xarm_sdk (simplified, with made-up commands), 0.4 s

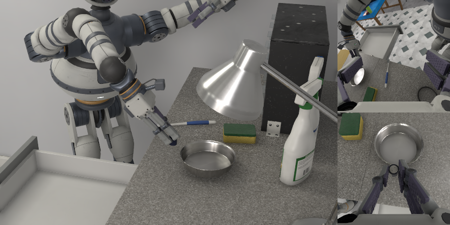R 635 -69 233, 40 51 -76, 79 -61 0, 20. L 336 202 425, -4 -83 -55, -85 31 -42, 120. Camera 1603 -650 886, -76 45 -46, 51 86 1
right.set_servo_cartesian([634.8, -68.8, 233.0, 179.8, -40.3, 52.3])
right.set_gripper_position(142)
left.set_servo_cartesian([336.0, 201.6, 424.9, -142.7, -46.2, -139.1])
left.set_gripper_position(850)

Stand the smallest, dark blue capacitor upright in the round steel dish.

right.set_servo_cartesian([679.1, -14.8, 230.5, 179.3, -40.8, 36.6])
right.set_gripper_position(94)
left.set_servo_cartesian([335.9, 201.6, 424.9, -142.7, -46.2, -139.1])
